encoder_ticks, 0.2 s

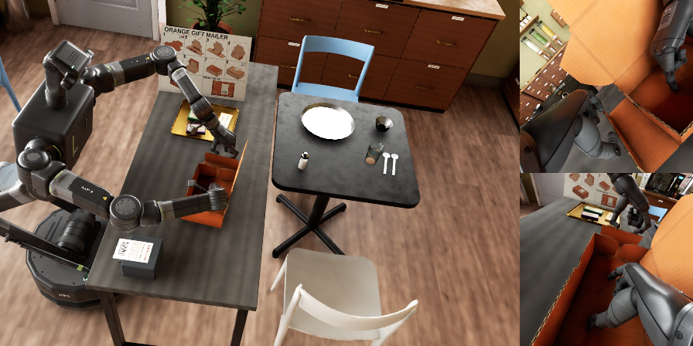R joints 91 18 -84 49 122 -76 -47, 584 -52 16, -36 8 -93, 22 98 0, 54, tips 22 1 125, 15 98 125, 6 43 74, -10 40 66, -21 39 60. L joints 105 43 -99 96 64 -50 45, 624 153 67, 9 -4 -100, -94 32 -10, 28, tips 21 -17 107, 16 -78 108, 6 -44 74, -10 -40 66, -21 -39 59. Torso joints 173. Base. Camera 739 -1106 1385, 2 67 -74, 99 11 13
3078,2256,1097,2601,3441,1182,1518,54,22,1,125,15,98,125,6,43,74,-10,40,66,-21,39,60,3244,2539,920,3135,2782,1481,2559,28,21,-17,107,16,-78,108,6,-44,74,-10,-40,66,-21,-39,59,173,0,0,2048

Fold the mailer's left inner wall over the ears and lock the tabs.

3065,2259,1091,2606,3433,1196,1519,39,16,7,125,12,93,126,6,43,74,-10,40,66,-22,39,59,3264,2582,913,3143,2847,1455,2572,32,16,-13,107,16,-78,108,6,-44,74,-10,-40,65,-21,-39,59,173,0,0,2048
